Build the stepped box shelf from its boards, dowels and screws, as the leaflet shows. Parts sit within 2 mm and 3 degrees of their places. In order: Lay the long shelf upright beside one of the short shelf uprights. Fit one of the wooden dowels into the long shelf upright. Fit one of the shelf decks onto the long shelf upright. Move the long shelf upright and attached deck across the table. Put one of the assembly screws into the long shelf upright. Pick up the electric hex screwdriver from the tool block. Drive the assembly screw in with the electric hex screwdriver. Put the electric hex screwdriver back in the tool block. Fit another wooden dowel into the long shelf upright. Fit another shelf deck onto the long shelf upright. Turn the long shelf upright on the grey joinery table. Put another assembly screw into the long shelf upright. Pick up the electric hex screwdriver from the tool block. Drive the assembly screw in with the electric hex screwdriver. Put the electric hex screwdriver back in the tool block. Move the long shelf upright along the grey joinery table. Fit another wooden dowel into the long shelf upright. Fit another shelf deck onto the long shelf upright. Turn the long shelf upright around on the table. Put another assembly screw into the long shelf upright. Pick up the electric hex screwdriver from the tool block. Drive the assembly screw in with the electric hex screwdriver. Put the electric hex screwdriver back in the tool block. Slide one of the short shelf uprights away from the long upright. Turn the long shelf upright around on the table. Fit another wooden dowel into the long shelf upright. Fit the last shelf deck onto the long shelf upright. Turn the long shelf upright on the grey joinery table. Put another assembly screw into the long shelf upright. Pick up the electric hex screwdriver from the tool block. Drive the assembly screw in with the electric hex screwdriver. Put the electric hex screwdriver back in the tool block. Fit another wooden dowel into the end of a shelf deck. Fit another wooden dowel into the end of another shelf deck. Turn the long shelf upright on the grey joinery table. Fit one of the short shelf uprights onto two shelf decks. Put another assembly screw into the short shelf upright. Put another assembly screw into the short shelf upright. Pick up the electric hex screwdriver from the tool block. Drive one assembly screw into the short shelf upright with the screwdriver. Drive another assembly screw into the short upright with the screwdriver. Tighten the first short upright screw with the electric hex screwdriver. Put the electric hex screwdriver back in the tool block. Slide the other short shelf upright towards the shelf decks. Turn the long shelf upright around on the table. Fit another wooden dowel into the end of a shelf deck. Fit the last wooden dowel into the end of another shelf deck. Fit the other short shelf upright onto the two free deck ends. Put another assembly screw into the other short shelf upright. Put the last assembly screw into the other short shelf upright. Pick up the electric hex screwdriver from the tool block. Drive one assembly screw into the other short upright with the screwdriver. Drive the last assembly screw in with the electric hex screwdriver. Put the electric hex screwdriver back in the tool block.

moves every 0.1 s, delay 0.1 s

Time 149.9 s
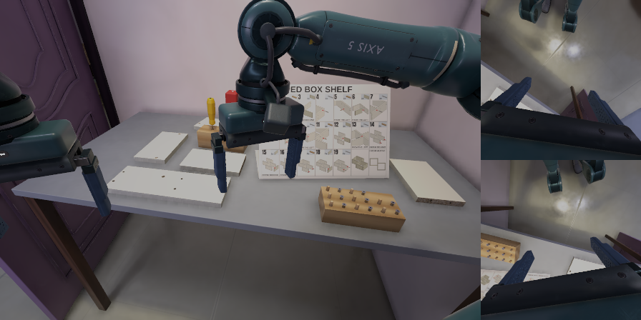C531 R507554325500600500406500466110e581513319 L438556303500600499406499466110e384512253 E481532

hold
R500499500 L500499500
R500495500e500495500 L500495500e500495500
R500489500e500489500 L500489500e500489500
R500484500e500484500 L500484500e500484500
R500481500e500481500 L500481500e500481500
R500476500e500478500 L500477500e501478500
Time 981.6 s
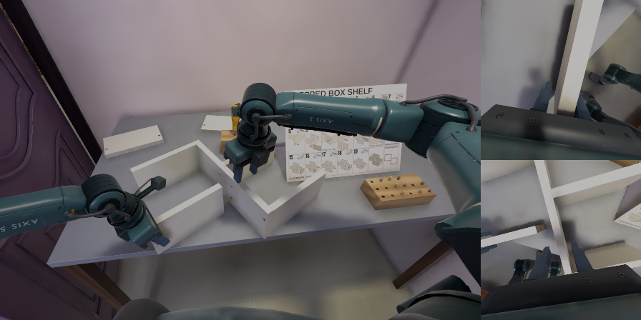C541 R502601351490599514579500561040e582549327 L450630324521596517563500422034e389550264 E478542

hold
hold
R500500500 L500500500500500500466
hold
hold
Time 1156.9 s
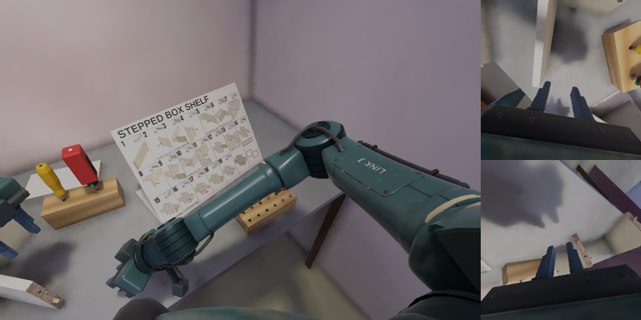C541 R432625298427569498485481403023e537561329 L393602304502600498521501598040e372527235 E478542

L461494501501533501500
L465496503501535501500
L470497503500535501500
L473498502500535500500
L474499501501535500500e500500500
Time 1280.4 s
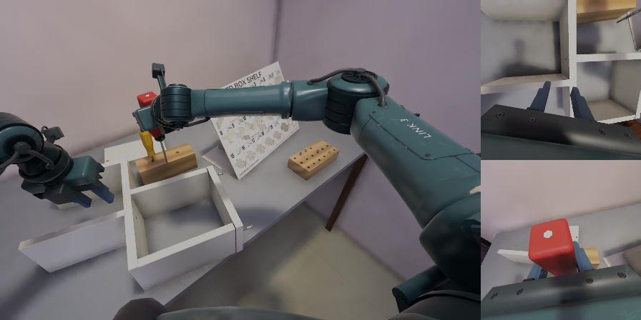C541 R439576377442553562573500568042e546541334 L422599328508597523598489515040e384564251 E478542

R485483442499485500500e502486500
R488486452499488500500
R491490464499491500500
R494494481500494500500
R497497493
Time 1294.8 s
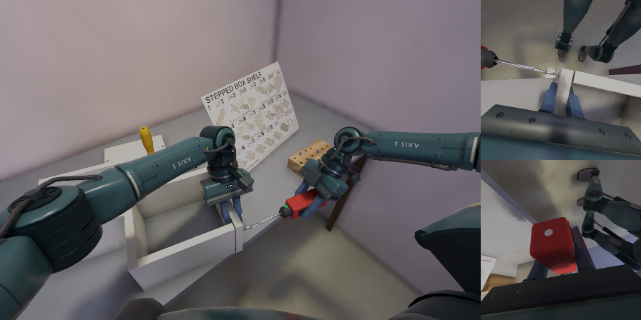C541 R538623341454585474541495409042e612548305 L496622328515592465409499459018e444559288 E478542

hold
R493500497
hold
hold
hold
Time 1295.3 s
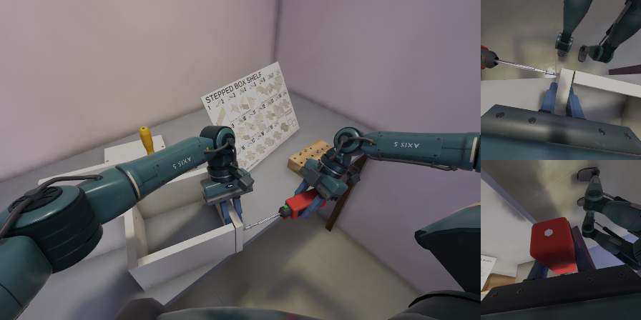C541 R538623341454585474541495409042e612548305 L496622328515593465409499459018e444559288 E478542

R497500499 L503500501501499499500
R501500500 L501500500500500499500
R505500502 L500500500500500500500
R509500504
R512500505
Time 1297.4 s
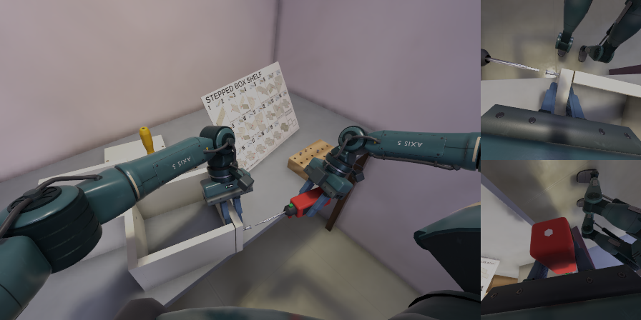C541 R542624343453584473541494409042e612548304 L496621328515592465409499458018e444559288 E478542

hold
hold
hold
hold
hold
hold
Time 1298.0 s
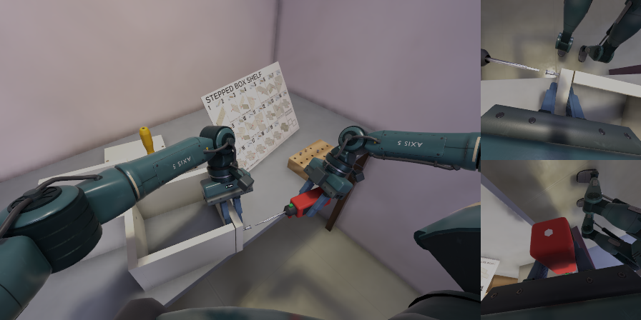C541 R542624343453584473541494409042e612548304 L496621328515592465409499458018e444559288 E478542

R497500499
R495500498
R495500497
R497499498
R498499499
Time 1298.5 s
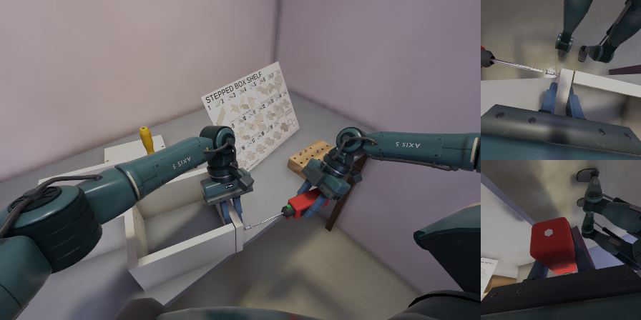C541 R540624342453584473541494409042e612548304 L496621328515592465409499459018e444559288 E478542

R497498499
R497498499
R498499499
R498499499
R498499499
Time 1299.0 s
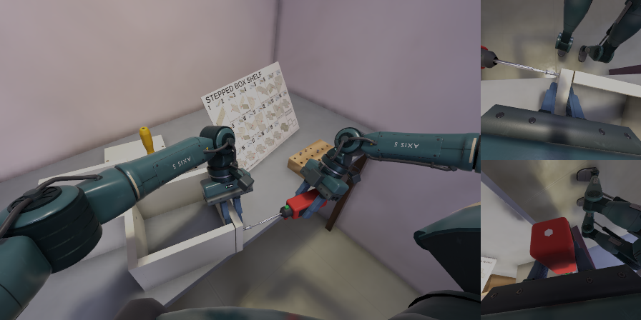C541 R539624341453584473541494409042e612548305 L496621328515592465409499459018e444559288 E478542

R497499499 L501500500
L502500500500499499500
R496499498 L503500501501499499500
L504500501
R495499498 L504500502501498499500
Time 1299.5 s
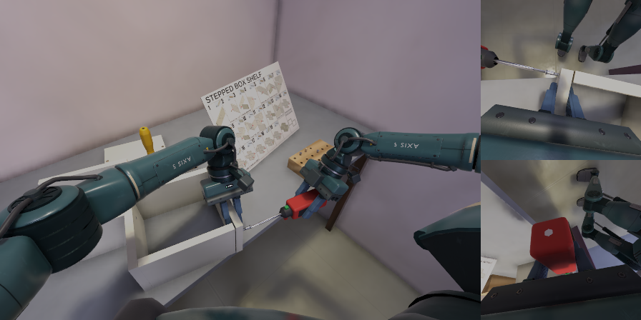C541 R539624341454585474541494409042e612548305 L496621328515592465409499459018e444559288 E478542

L505500502
R494499498 L505500502501498498500
hold
hold
hold
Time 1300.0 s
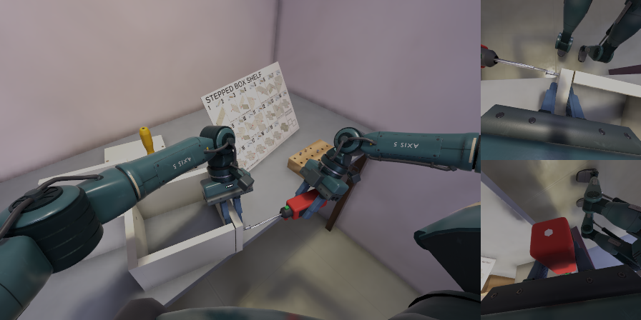C541 R539624341454585473542494409042e612548305 L496621328515592465409499458018e444559288 E478542

hold
hold
R493499498
hold
R492499498
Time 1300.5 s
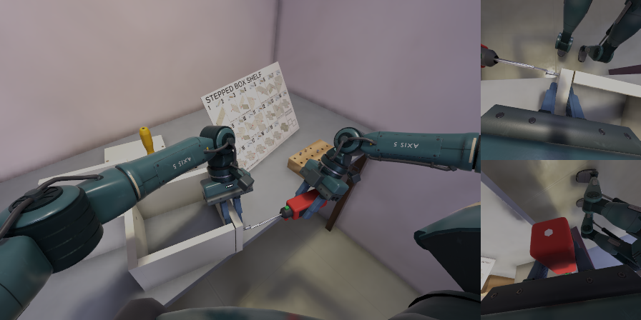C541 R539624341454585473542494410042e612548305 L496621328515592465409499458018e444559288 E478542

L506500502
R491499498
hold
hold
R490499498
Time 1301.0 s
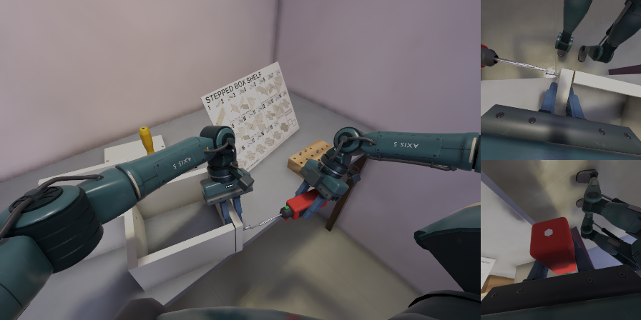C541 R539623341455585473542494410042e612548305 L496621328515592465409499458018e444559288 E478542

R490499497
hold
hold
hold
hold
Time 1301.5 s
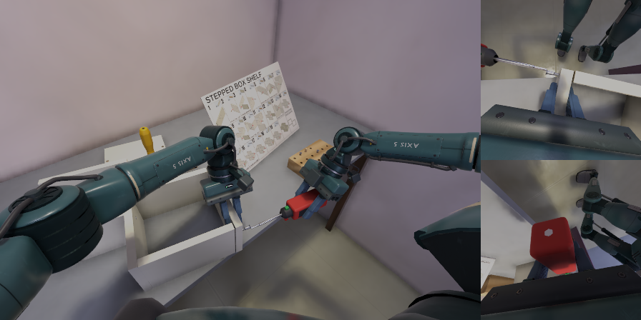C541 R539623341455585473542494410042e612548305 L496621328515592465409499458018e444559288 E478542

R493500499 L504500501501499499500
R497500501 L501500500501500499500
R501500502
R505500503 L501500500500500500500
R509500504
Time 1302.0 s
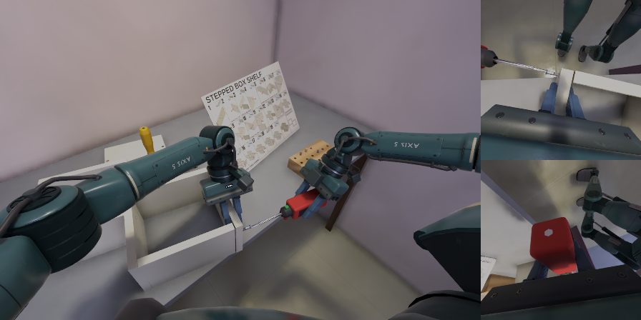C541 R539623341454584473542494409042e612548305 L496621328515592465409499459018e443559288 E478542

R509500504
R506500503
hold
hold
hold
R504499502 L501500500500500500522
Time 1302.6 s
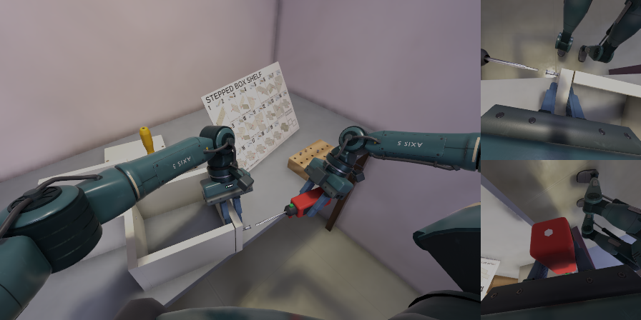C541 R542624343453584473541494409042e613548304 L496621328515592465409499458018e444559288 E478542

R508499503
R507499503
R503499501
hold
L500498500
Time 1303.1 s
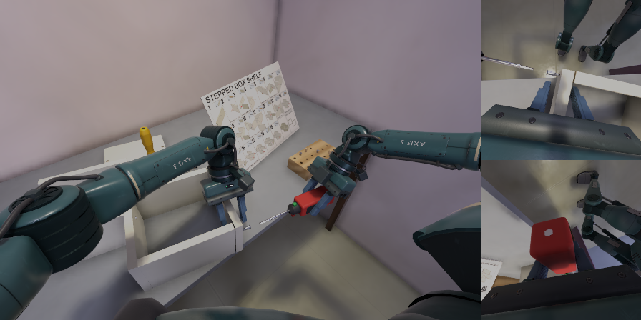C541 R544624344453584473541494409042e613548304 L496621328515592465409499459040e444559288 E478542

L500488500
L500476500
L499465500
L499461499
L500466500
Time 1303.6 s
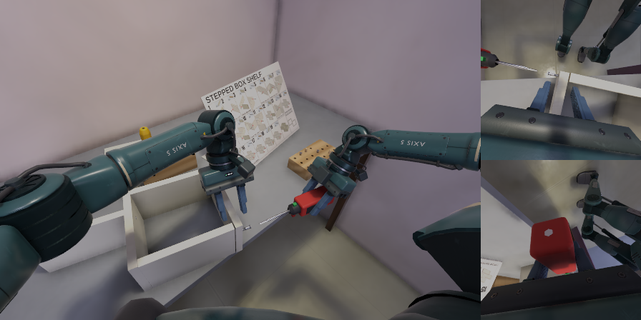C541 R544624344453584473541494409042e613548303 L496610328515593465409499458040e442554289 E478542

L500475500
L500486499
hold
L500500500
hold
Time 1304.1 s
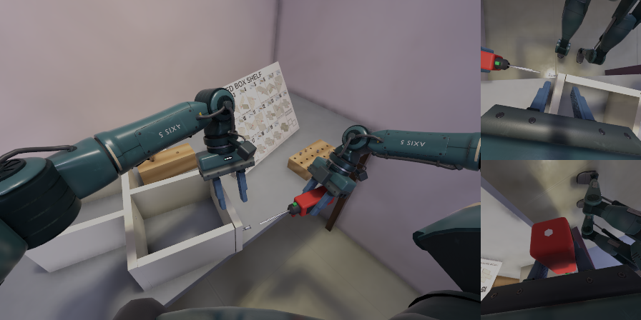C541 R544624344453584473541494409042e613548303 L496601328515593465409499458040e440549290 E478542

R501498500 L500500499502500500500
R506495498501500501500 L498499497508500501500
R509494497502500501500 L496497494516500502500
R503501498503500501500 L495497489523501503500
R494510501 L496498485528501504500
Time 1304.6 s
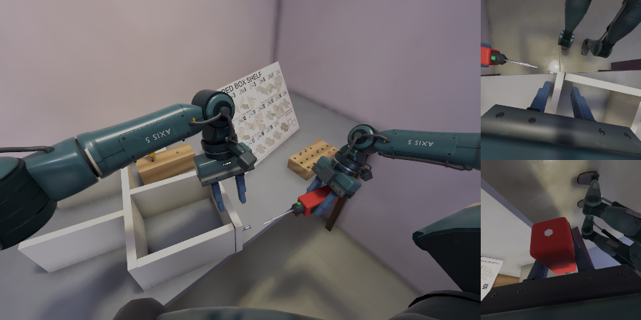C541 R546623343453584475541496409042e615546301 L495601327513596477409502459040e433548289 E478542

R492510501501500501500 L498501482530501504500
R497504501501500500500 L500503478531501503500e477494493
Re499496502 L503505476531501503500e488498496
L505507476530501504500e499500500
L505507481525501503500e507504502
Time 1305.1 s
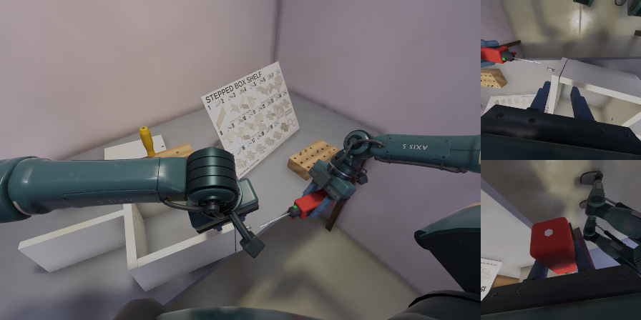C541 R545626344452585477541498409042e614547303 L495602315505593537407518467040e418544285 E478542

R500499500 L505506486519501502500e510505503
L503504492511501501500
L501502497
L500500500501500500500
hold
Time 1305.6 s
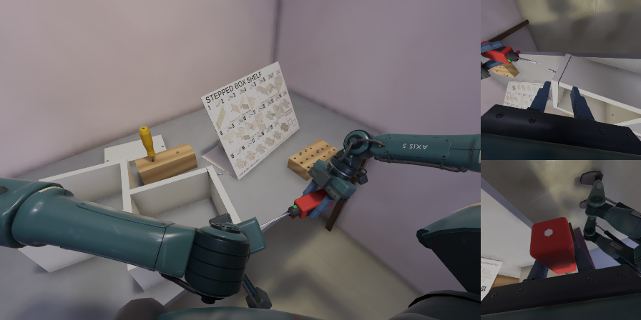C541 R545626344452585477541498409042e614547303 L496604310504581558406523474040e421546286 E478542

hold
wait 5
R497497501
R495496501
R494495501
R494495501
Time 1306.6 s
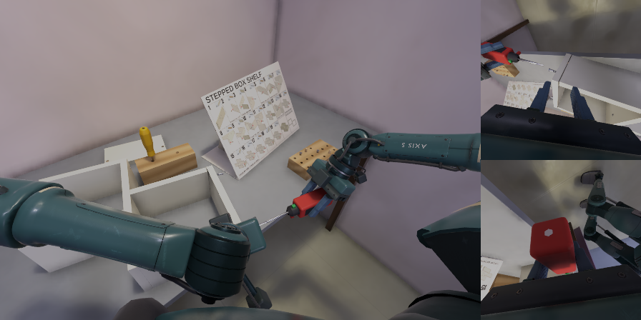C541 R544625344452585477541498409042e613547303 L496604310504581558406523474040e421546286 E478542

hold
hold
hold
hold
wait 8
R500499499 L500501508492500500500
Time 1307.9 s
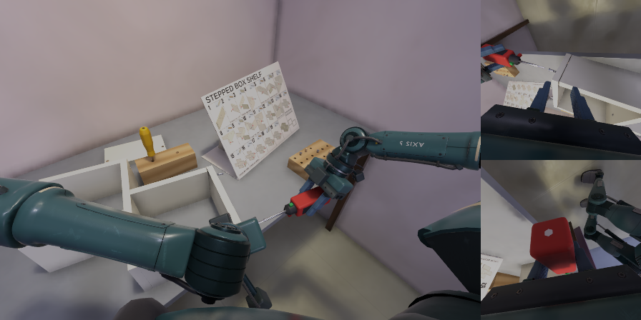C541 R542624344452585477541498409042e613547304 L496604310504581558406523474040e421546286 E478542

R501498499 L500501517484499499500
R501498499 L499498524477499497500
L499495525473499497500
L499492523470499496500
L500491520470499496500
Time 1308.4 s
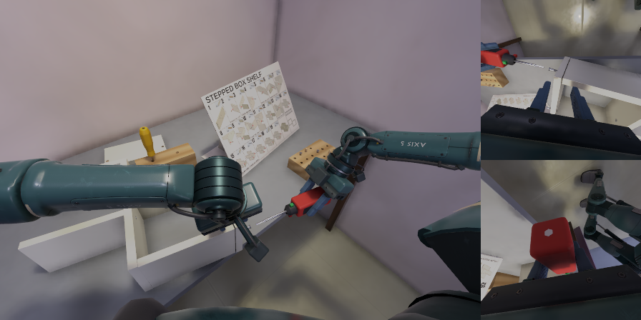C541 R542624344452585477541498409042e613546303 L496604320505595530407516466040e420544286 E478542

L500493517470499496500
L499496515472499497500
L497499512477500497500
L497500509484500498500
L498501505492499499500
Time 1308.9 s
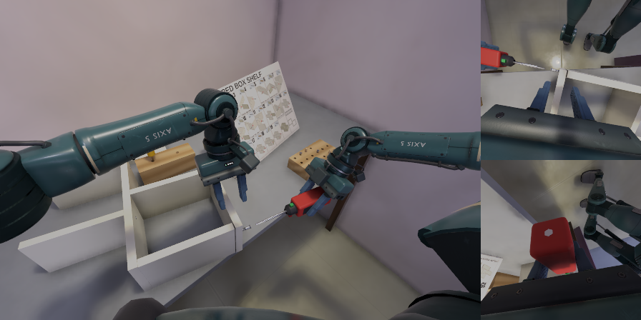C541 R542624344452585477541498409042e613546303 L495600329512597478409502459040e434546289 E478542

hold
L499500500500500500500
hold
hold
L500500500
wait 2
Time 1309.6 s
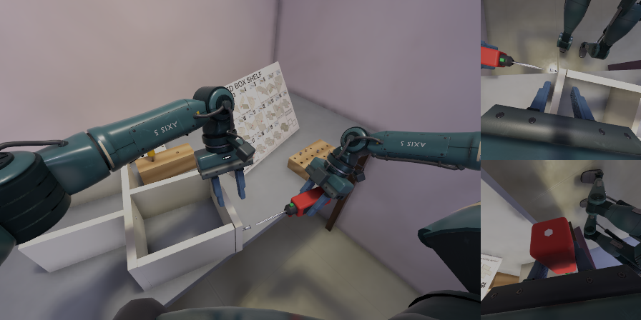C541 R542624344452585477541498409042e613546303 L495601330513595471409500459040e438547290 E478542

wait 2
L500513500500500501500
L500527500500500502500
L500536500
L500537500
L499534499
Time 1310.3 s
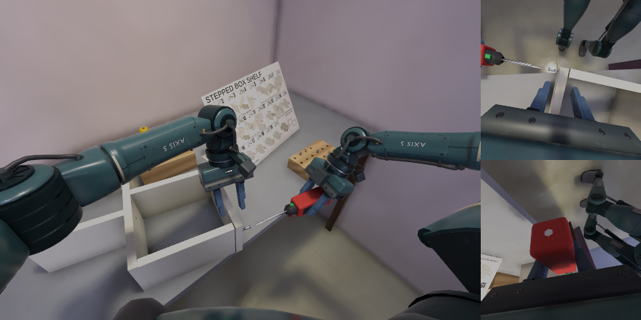C541 R542624344452585477541498409042e613546303 L495612330512595471409499459040e440551289 E478542

L500527499
L500515500
L500505500
hold
hold
hold
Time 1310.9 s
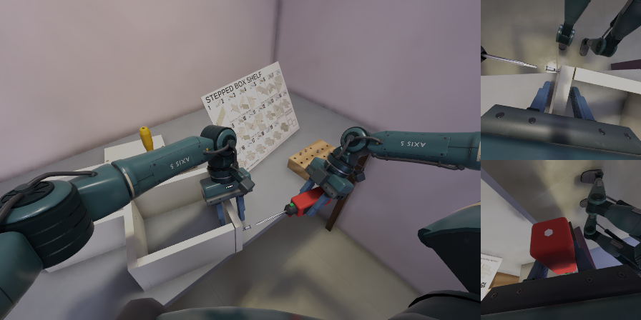C541 R542624344452585477541498409042e613546303 L495622330512595471409499459040e442557288 E478542

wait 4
R498498498 L500500500500500500460
R496497497
R497497498
hold
hold
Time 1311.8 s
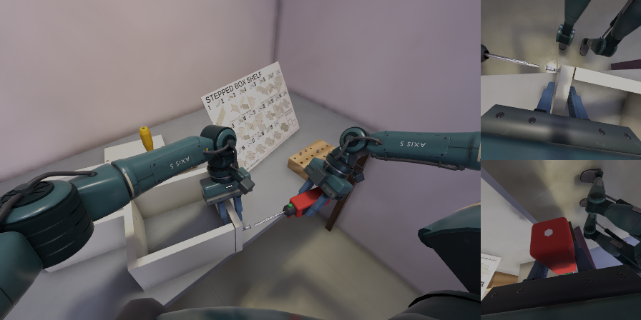C541 R541623343452585477541498409042e613546303 L495622330512595471409499459022e442557288 E478542

hold
hold
hold
hold
hold
hold
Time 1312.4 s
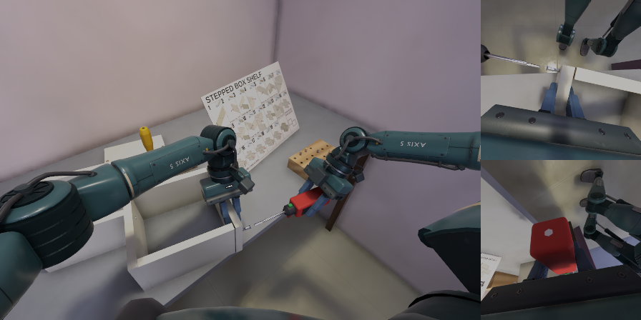C541 R541623343452585477541498409042e613546303 L495622330512595472409499459018e441557288 E478542

hold
hold
R497499499
R495499497
R495499497
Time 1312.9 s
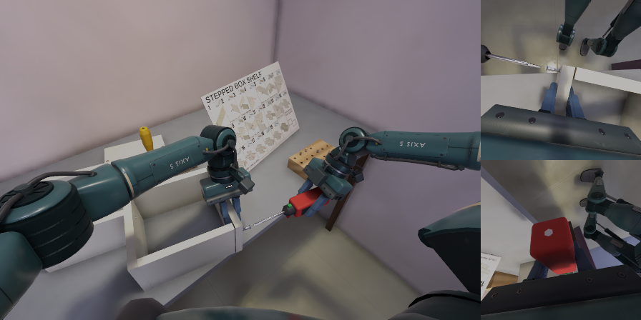C541 R540623342452585477541498409042e613546303 L495622330512595472409499459018e441557288 E478542

R497499498
R497498499
R497498499
R498499499
R498499499
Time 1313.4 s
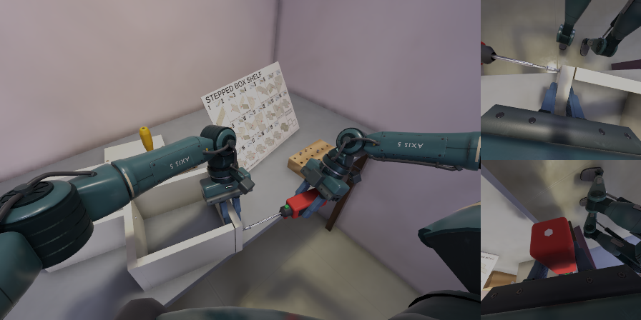C541 R538623342452585477541498409042e613547304 L495622330512595472409499459018e441557288 E478542

R498499499
R497499499
L501500500
R497499498 L502500501501499500500
R496499498
L503500502501498500500
R495499498 L504500502501498499500
L505500503501497499500
